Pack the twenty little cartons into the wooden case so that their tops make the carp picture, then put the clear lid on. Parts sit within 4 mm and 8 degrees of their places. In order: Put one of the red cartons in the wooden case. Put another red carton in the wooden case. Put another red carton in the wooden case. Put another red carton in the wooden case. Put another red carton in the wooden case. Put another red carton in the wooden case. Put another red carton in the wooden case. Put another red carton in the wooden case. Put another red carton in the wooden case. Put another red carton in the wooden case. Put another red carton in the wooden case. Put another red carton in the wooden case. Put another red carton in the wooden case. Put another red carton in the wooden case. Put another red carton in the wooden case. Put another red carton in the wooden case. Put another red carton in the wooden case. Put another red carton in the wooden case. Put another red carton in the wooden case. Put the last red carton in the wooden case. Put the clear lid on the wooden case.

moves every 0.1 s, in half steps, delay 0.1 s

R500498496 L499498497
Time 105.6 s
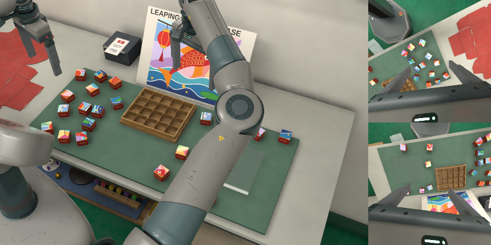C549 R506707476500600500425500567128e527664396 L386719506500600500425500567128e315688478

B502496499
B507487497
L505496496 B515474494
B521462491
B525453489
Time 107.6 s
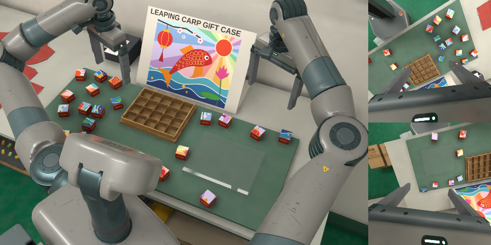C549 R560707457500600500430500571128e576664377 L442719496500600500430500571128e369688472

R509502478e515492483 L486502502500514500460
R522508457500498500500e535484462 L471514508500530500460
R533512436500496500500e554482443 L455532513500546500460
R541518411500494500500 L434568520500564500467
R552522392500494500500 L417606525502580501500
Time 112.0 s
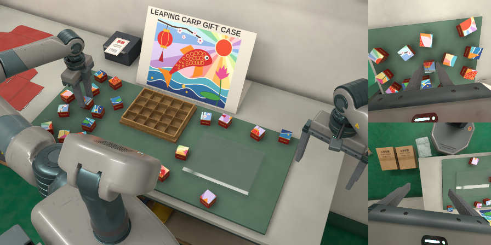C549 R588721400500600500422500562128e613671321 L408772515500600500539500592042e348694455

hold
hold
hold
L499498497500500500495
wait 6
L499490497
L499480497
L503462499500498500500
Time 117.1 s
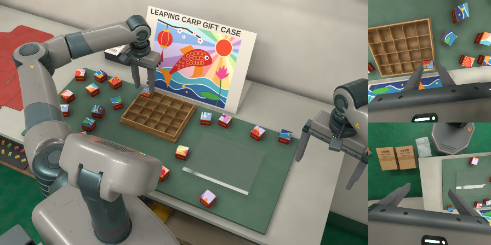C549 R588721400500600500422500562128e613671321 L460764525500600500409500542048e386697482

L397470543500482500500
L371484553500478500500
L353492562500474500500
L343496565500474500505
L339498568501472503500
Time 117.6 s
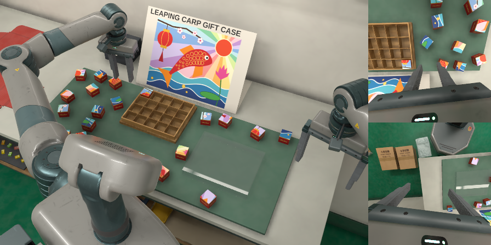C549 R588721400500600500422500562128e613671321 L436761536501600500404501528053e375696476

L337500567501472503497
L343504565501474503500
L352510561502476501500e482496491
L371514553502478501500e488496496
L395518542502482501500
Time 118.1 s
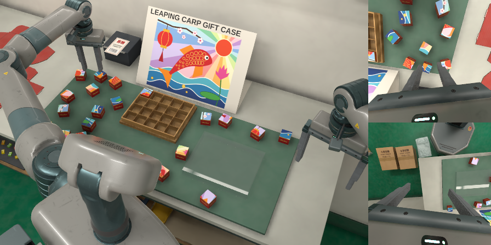C549 R588721400500600500422500562128e613671321 L406762549501600499401501511050e369696473

L427516528502488501500
L455512517502492501500
hold
L490502502
hold
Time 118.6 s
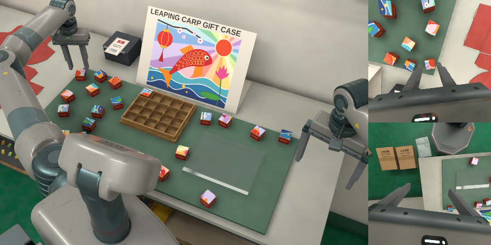C549 R588721400500600500422500562128e613671321 L396765554501600500400501505050e369696472

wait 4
L501496498
hold
L504496497
L502496496
hold
hold
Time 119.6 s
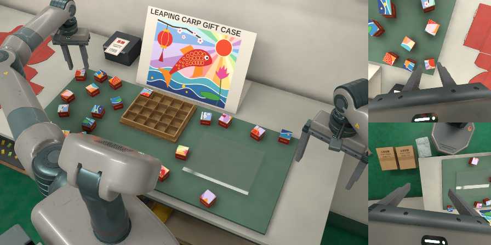C549 R588721400500600500422500562128e613671321 L396765554501600500400501505050e369696473

L499502497
L499510497
L499522497502498501500
L501530498502498501492
L501530498
L501524498500500500500
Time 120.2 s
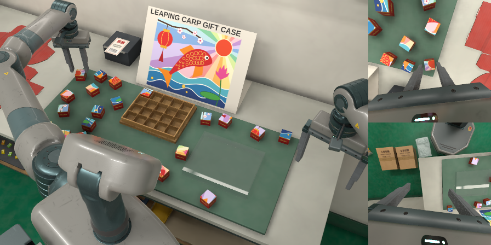C549 R588721400500600500422500562128e613671321 L396770554500600500400500504042e369697472

L501514498
hold
hold
L499498497500500500490
hold
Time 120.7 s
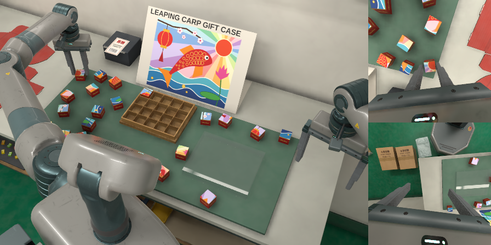C549 R588721400500600500422500562128e613671321 L396772554500600500400500504042e369697473

hold
hold
hold
L500496496500500500495
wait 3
L499488497
L502476496
L510458494
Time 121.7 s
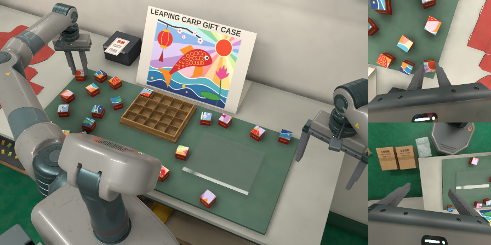C549 R588721400500600500422500562128e613671321 L396771554500600500400500504035e369697473

L523446487502502501500
L548438477500506500500
L572438465500508500500
L602448451500512500500
L628462440500514500500
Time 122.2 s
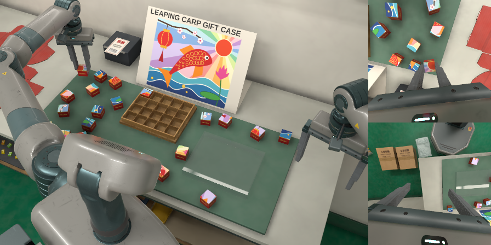C549 R588721400500600500422500562128e613671321 L404761550500600500400500507035e368695472

L646476431500516500500
L655488427498518499500e537498524
L658494424498518499500e548498529
L658496424498518499500e559500535
L659498422498518499500e568502538
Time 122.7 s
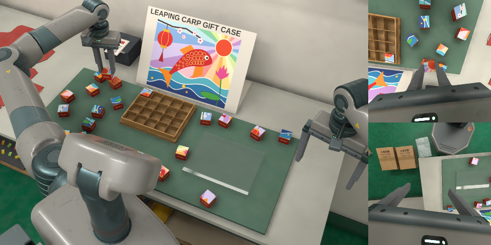C549 R588721400500600500422500562128e613671321 L433758537499600501402499518035e375695476

L661496423498518499500e579502539
L659498422498518499500e587500541
L661498423498518499500
L658498424499518497500
L658498424501518498500
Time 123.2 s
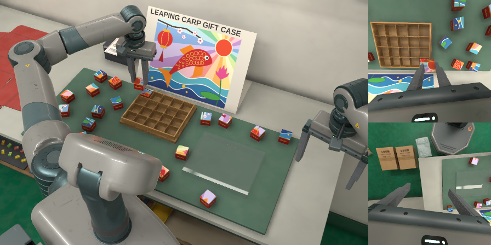C549 R588721400500600500422500562128e613671321 L464758523499600500405499530035e391695484

L653502426501518498500
Re500504504 L647506429500516500500e619504527
L626512439500514500500
L602514451500512500500
L569512466
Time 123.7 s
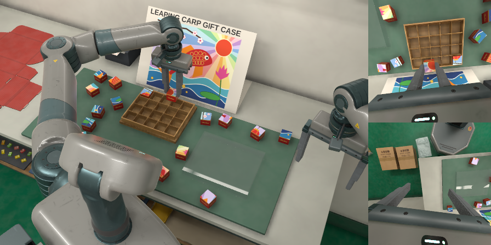C549 R588721400500600500422500562128e613671321 L493759510499600500409499540035e412696489

L543510477499506497500
L523504487
hold
hold
hold
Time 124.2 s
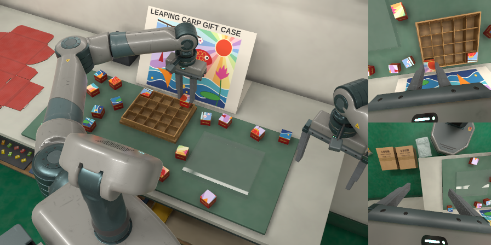C549 R588721400500600500422500562128e613671321 L500761506500600500410500543035e417697489

L499498497
hold
hold
L499498497
hold
L497500496
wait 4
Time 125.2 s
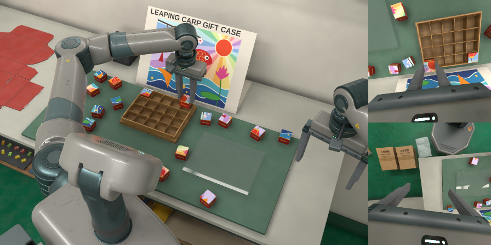C549 R588721400500600500422500562128e613671321 L500762506500600500410500543035e416697489

L500506500
L500516500
L500532500502498501500
L501542498
L501540498
L499532497500500500515
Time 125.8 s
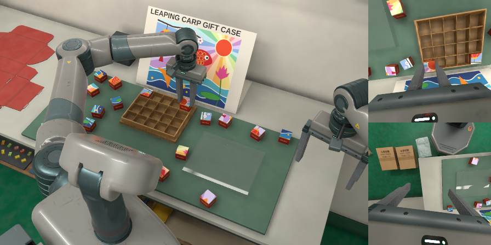C549 R588721400500600500422500562128e613671321 L500768507500600500410500543035e417700489

L499520497500500500507
hold
hold
hold
hold
L499488497
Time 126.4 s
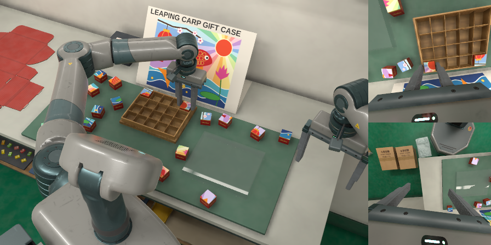C549 R588721400500600500422500562128e613671321 L500771507500600500410500543042e417701489

L501480498500500500503
L507466495500502500500
L519458490500502500503
L538456479500506500500e543480504
L560462470500508500500e561480504
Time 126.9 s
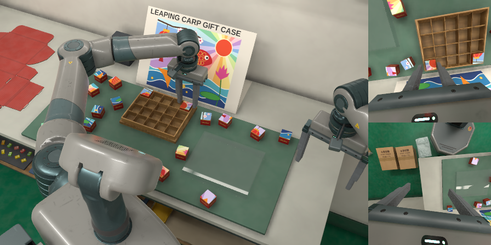C549 R588721400500600500422500562128e613671321 L503765505500600500410500544048e419699489

L586476459500512500500
L606488451500514500500
L616498445500516500500
L616504445500516500505
L602508451501514498500
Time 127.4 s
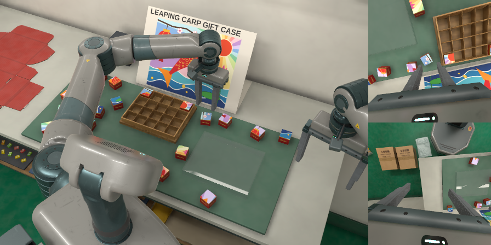C549 R588721400500600500422500562128e613672321 L522763497499600500415500552053e438698489

L584510460501512498497
L558510471
L536508483
L517506489
L507502495500502500500
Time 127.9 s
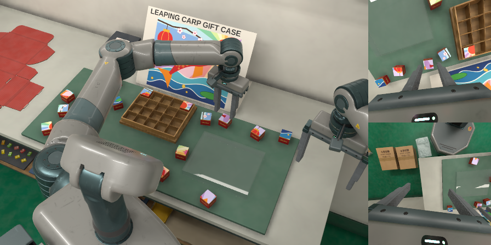C549 R588721400500600500422500562128e613672321 L534765491500600500417500556050e449700487

hold
hold
hold
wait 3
L498504499
L498512499
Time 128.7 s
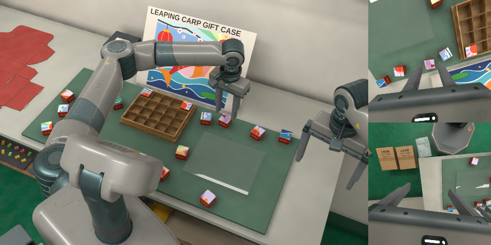C549 R588721400500600500422500562128e613672321 L535765491500600500418500557050e450700487

L498524499e505508498
L498532499501502498492
L499530497
L499526497
L499516497500500500500
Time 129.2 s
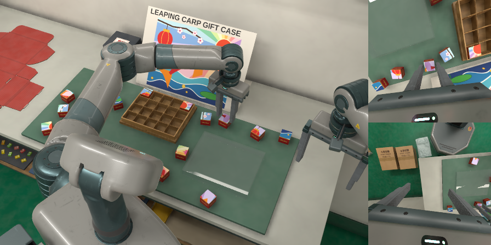C549 R588721400500600500422500562128e613671321 L535771491500600500418500558042e449702487

hold
hold
L498498499500500500490
hold
hold
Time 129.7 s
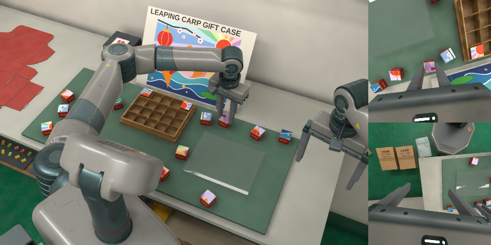C549 R588721400500600500422500562128e613671321 L535772491500600500418500558035e449702487

hold
L499498497500500500495
L499496497
L499488497
L498478499
L496462498
L491450500500504500500
L472442501500514500500
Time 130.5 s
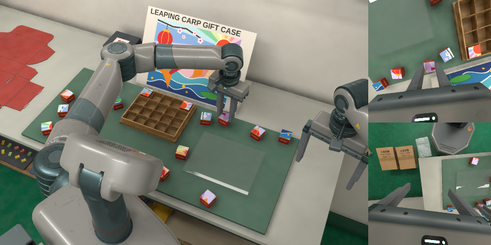C549 R588721400500600500422500562128e613671321 L534768491500600500418500558035e449700487

L449440507500526500500
L417450513500540500500
L386466520500556500500e397484512
L357480523500570500500e369490509
L339490525499580502500e352490503
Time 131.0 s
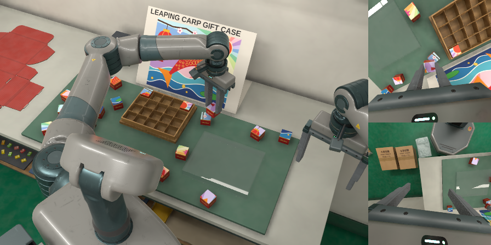C549 R588721400500600500422500562128e613671321 L518759494501600500438500579035e432696490

L327496525499584502500
L323498528499588502500
L323498528499588502500
L323500528499588502500
L329502526501586503500
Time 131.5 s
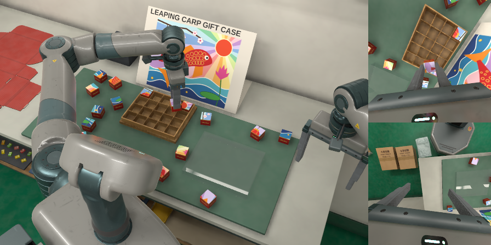C549 R588721400500600500422500562128e613671321 L484759501501600500493500600035e400696486

L337506524502582501500
L361508521502572501500
L385510517500558500500
L422508512499540502500
L452506507499526502500
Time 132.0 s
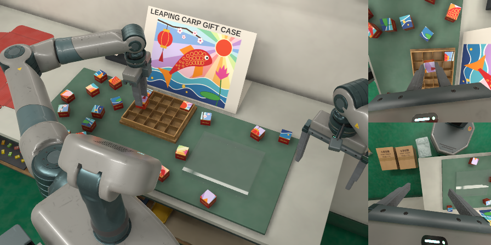C549 R588721400500600500422500562128e613671321 L457761505501600500538500592035e377696477

L475504501
hold
hold
hold
hold
L500506500
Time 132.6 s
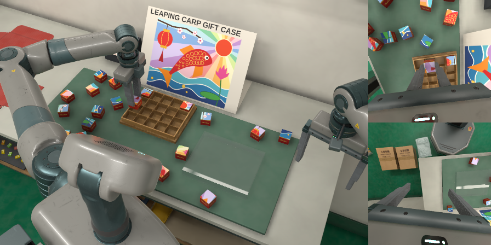C549 R588721400500600500422500562128e613671321 L454762505500600500543500590035e374696476

L500516500
L501530498
L499540497
L499540497
L499532497503500499514
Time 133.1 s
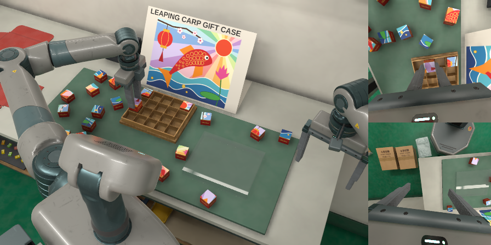C549 R588721400500600500422500562128e613671321 L454767506500600499543501590035e375698476

L501518498503500499507
hold
L499502497500500500500
hold
hold
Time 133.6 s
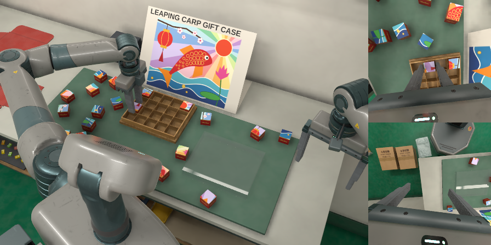C549 R588721400500600500422500562128e613671321 L454770506500600500543500590042e374698476

hold
L499488497
L499478497500500500503
L490462497500498500500
L479452498500496500504
L454452497500490500500
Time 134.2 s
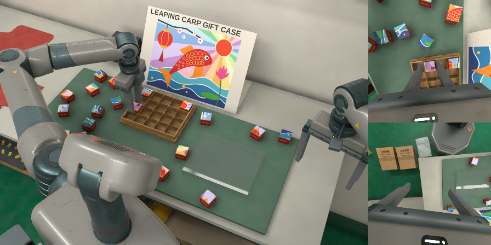C549 R588721400500600500422500562128e613671321 L454767506500600500543500590048e373697475

L429458497500484500500
L398472497500476500500
L373484497500470500500
L355492497500466500500
L347496495500464500505
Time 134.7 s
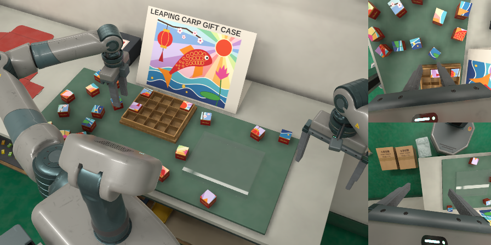C549 R588721400500600500422500562128e613671321 L436761506500600500530500595048e358695465

L343498495500464500500e405490410
L343500495500464500497e414496410
L346504497500464500500
L353510496500466500500
L374516496499472502500
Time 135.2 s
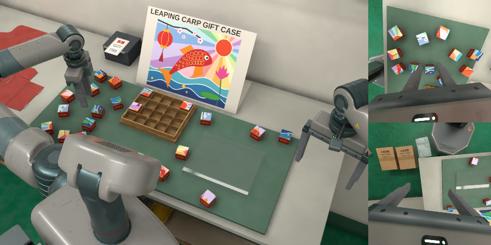C549 R588721400500600500422500562128e613672321 L406762506501600500506500600050e341693447

L396516496501476503500
L430514496501484503500
L454512497
hold
L490502497500498500500
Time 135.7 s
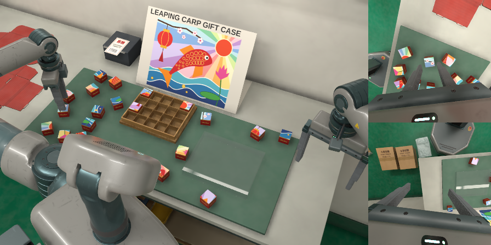C549 R588721400500600500422500562128e613672321 L389765506500600500493500600050e336692439

hold
L499498497
hold
hold
L501504498
L501512498
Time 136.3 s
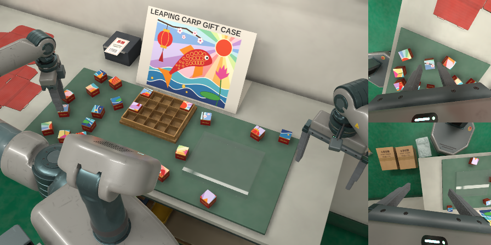C549 R588721400500600500422500562128e613672321 L388765506500600500492500600050e336692439

L501522498
L499530497502498501492
L499530497
L499524497
L499514497500500500500
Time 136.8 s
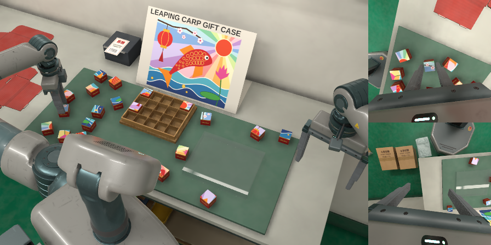C549 R588721400500600500422500562128e613672321 L388771506500600500491500600042e336692439

L501506498
hold
L501498498500500500490
hold
hold
